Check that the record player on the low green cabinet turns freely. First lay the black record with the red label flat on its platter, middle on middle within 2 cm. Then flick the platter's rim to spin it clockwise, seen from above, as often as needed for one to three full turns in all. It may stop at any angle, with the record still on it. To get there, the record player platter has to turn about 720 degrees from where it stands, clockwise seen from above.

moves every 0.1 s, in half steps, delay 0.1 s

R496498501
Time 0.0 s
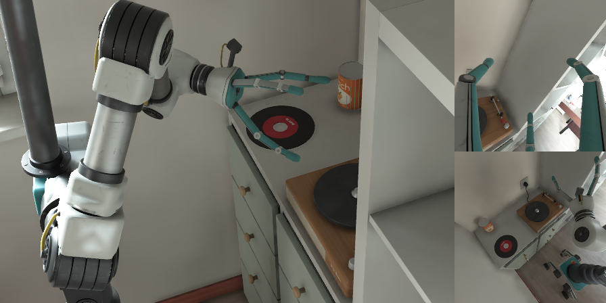C541 R518725533589507455455503411175t500404700i583548700m417548700e450657499

B498503500
B492512500
B483525500
B476537500
B471545500
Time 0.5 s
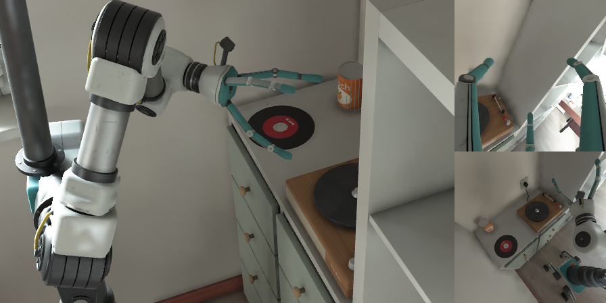C541 R513726537589508455455503411175t500404700i583548700m417548700e446657504

B468549501
R499498506 B467548501
B468545500
B472539500
B479530500
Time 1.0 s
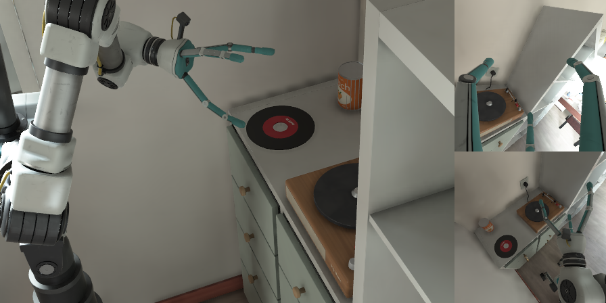C541 R490725563589507455455502411175t500404700i583548700m417548700e425657527

B487519500
hold
hold
hold
hold
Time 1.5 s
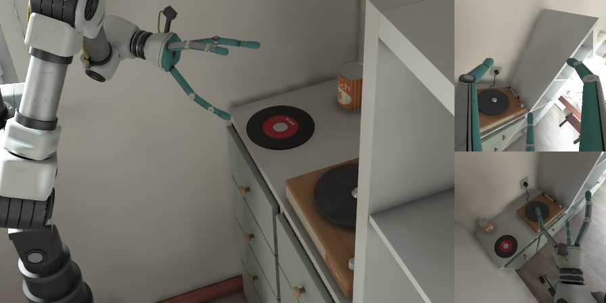C541 R485726568589507455455503411175t500404700i583548700m417548700e417656533

hold
hold
hold
hold
hold
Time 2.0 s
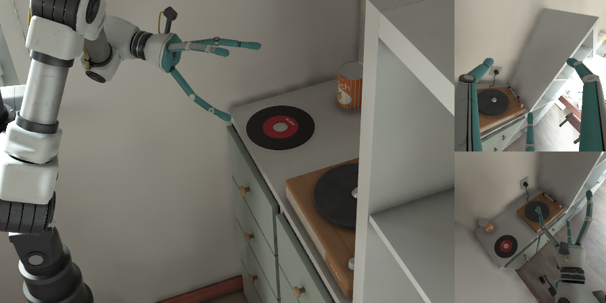C541 R485725568589507455455503411175t500404700i583548700m417548700e417657534

hold
R513516522504492507500t500503500i498499500m502499500
R530536544506486517500t500508500i493496500m507496500
R548556567510478526500t500512500i490494500m510494500
R559566579511472532500t500511500i490495500m510495500e599542476
R562570584512470534500t500511500i491495500m509495500e610550469
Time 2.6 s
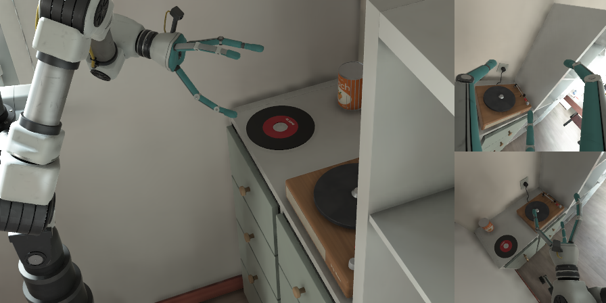C541 R490731574591516461460502408161t500413700i576544700m424544700e422659533

R566574586512470536500t500511500i491495500m509495500
R567574588514470534500t500511500i491494500m509494500
R565572588514468534500t500511500i491494500m509494500
R567572588514468534500t500511500i490494500m509494500
R569574587514468536500t500511500i490495500m510495500
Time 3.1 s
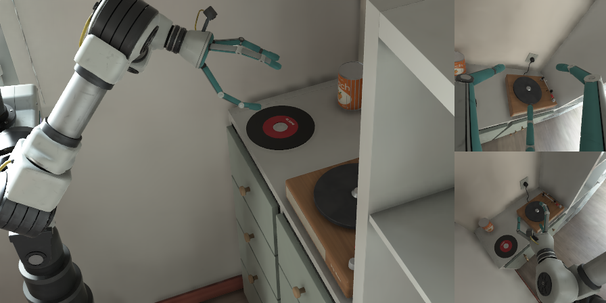C541 R503748594589541482479503402125t500432700i560535700m440535700e442669528

R569574587514468536500t500511500i490495500m510495500
R569574587514468534500t500511500i490494500m510495500
R567576588514468534500t500511500i490494500m510494500
R564578586514468534500t500512500i490494500m510494500
R554580586514468536500t500512500i490494500m510494500e554582496
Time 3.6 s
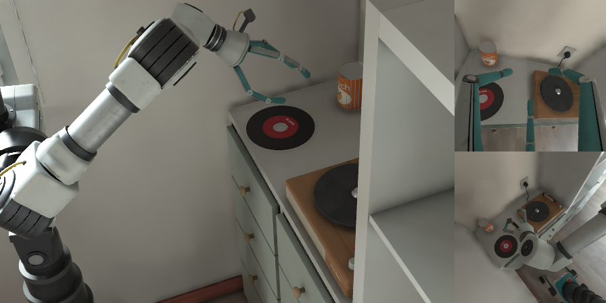C541 R517766613577564506500509400088t500451700i544525700m456526700e457683525

R539582583514468534500t500512500i490494500m510494500
R517590584513472530500t500512500i489494500m511494500
R497596587510478524500t500506500i490494500m511494500
R476602583508482519500t500505500i495497500m505497500
R459602581508484517500m501499499
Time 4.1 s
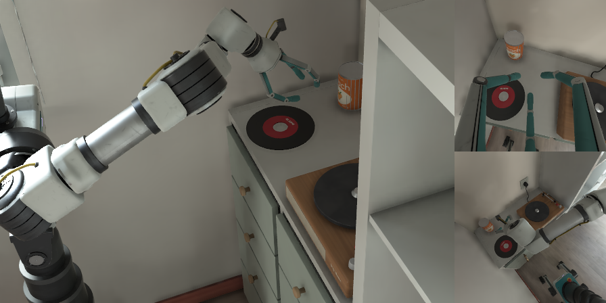C541 R524786632556578526516520403050t500469700i527516700m472516700e467701527

R449600573507486515500t500508498i493496498m506496498e507572548
R447594567505488513500t500501500i498499500m502499500
R455576553505490511500
R464556541504492509500
R479532523t500499500
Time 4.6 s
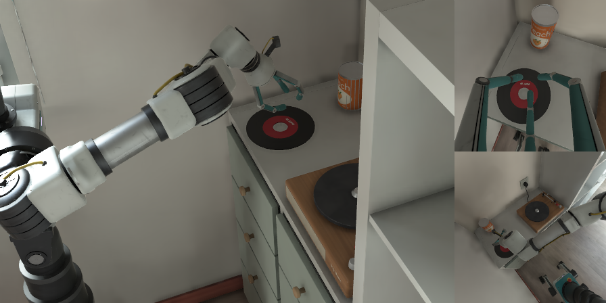C541 R514807648545583534523526406040t500473700i523513700m477513699e468715537

hold
hold
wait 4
R496496501
hold
hold
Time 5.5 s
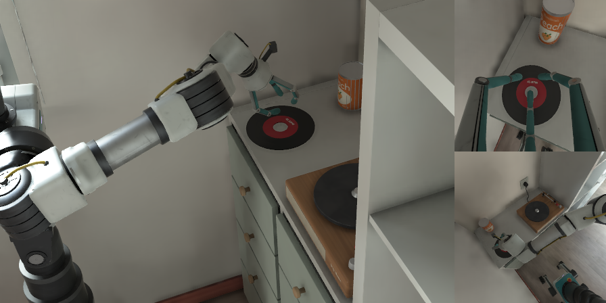C541 R511811651542583536524528407042t500472700i523513700m476514700e468719539

R498516500
R498536498
R497550497
R500548498
R498538498
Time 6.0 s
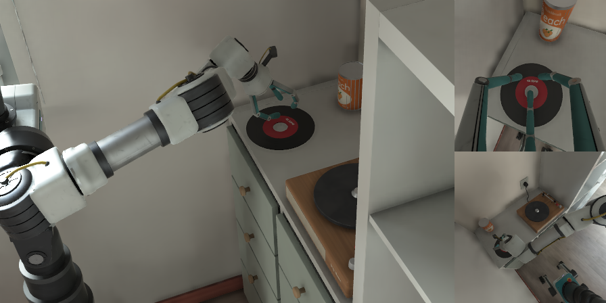C541 R511816651542584536524528407042t500472700i523513700m476514700e468722539

R498530498
R498524500
R498520500
R498512500
hold
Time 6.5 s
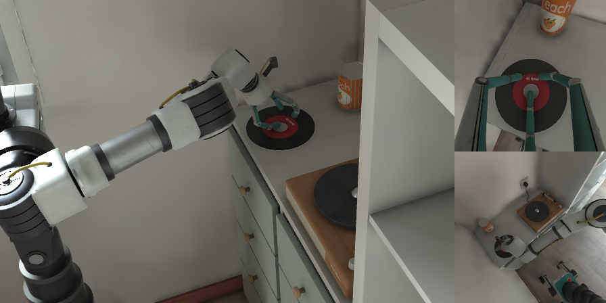C541 R511823651542584536524528407042t500472700i523513700m476514700e469726540

R498500500
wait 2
R496500501
R496504501
R498508500
R498508500
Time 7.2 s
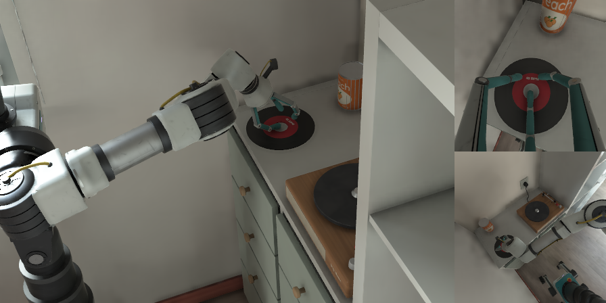C541 R511824651542583536524528407042t500472700i523513700m476514700e469727540

R498510500
R498498500
Rm497501501
Rm496502502
Rm496502501
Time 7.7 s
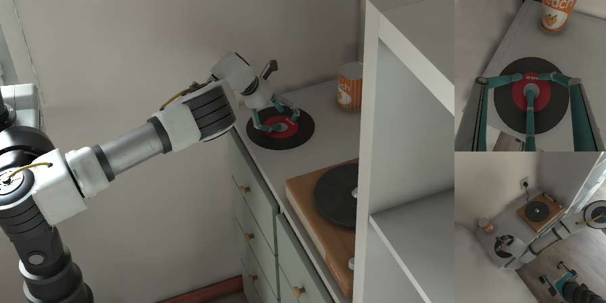C541 R511824651542584536524528407040t500472700i523513700m478513699e469728540

hold
hold
R490498492m496502501
R482498482
R470498466
R463500453m496503501
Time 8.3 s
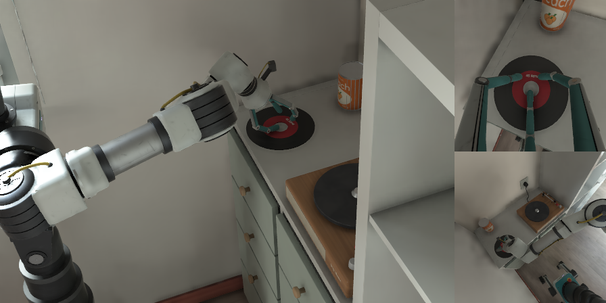C541 R510824649542583536524528407041t500472700i523513700m477513699e469727539

R457500444
R454500443m496503501
R455500446
R460500451m495503501
R469500462
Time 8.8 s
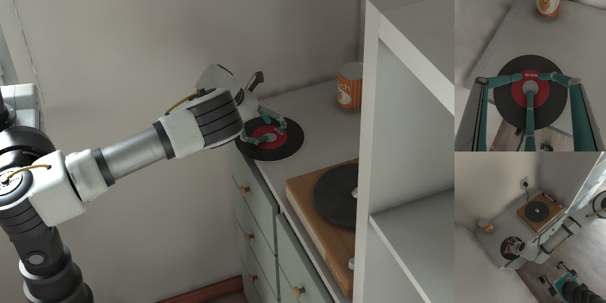C541 R501824638542583536524528407041t500472700i523513700m477513699e473723530

R477498472
R487488487
R495476495500498498500m495504501
R492468492505496493500
R485466479512492489500m502499500
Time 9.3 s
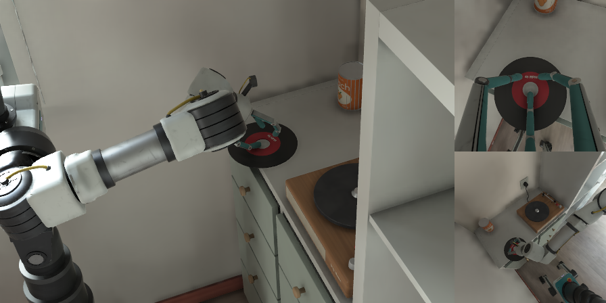C541 R498822633542583536525528407045t500472700i523513700m472516700e474721525

R470472459519486483500m504497499
R461480443526482478500
R452490433529480475500
R449498429531480475500
R447502430531480475500
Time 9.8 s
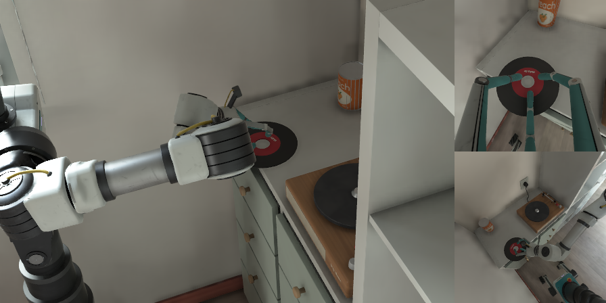C541 R492817624548570553539537416042t500472700i523513700m476514699e478724509

R448502432531480473500
R451508435531478473500e493618377
R456516442531480473500e478638376
R468542456529484475500e463660391
R477564472528490477500e450672413
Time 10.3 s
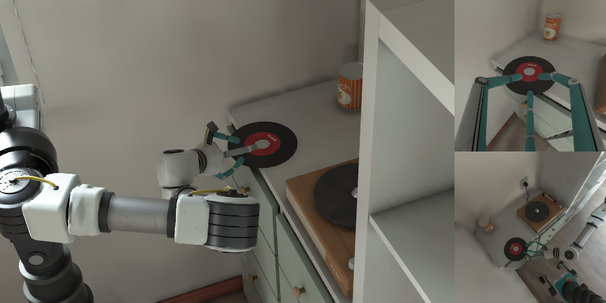C541 R483817611550547573558545432042t500472700i523513700m476514699e479746484

R485572487523496483500e450646443
R491562496516498488500
R496536501
hold
R498504502502500498500
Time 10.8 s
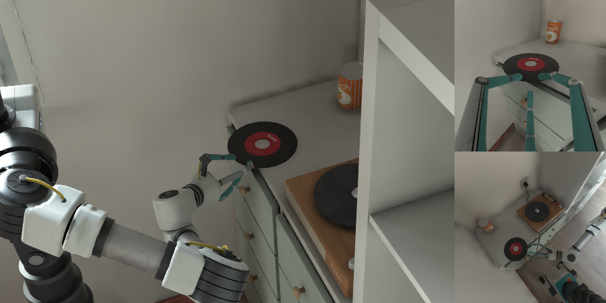C541 R481828609552532579564547439042t500472700i523513700m476514699e471772473

hold
hold
hold
R507498513t500502500i498499500m502499500
R515496521t500507498i491495497m508495498
R523496530t500502500i498499500m502499500
